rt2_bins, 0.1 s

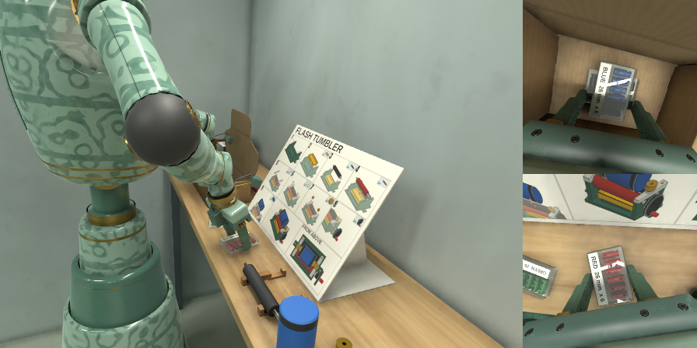R 285 -260 19, 33 10 -94, 26 -96 -1, 55. L 320 82 35, 19 -1 -98, 0 -100 1, 74. Base. Camera 33 -930 442, 39 86 -33, 92 -40 5

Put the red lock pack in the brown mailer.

0 125 130 140 128 128 128 134 125 128 144 128 128 128 83 128 128 128
